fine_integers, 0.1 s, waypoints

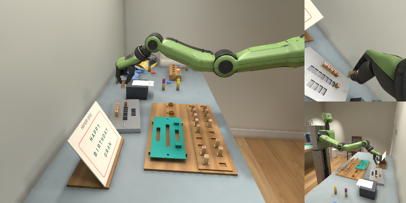R 798 -301 156, 15 -27 -95, 99 9 12, 1, tips 15 36 124, 16 58 125, 7 45 63, -10 43 56. Base. Camera 670 597 482, 0 -91 -42, -100 -1 3
79823,-30145,15563,19324,20816,-1480,71,1495,3566,12399,1577,5793,12547,687,4482,6304,-987,4300,5567,0,0,0

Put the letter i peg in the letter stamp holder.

79191,-30671,8689,19392,20791,-1508,0,1647,4916,11931,1783,4378,12030,684,4480,6290,-984,4212,5563,-5,0,-8
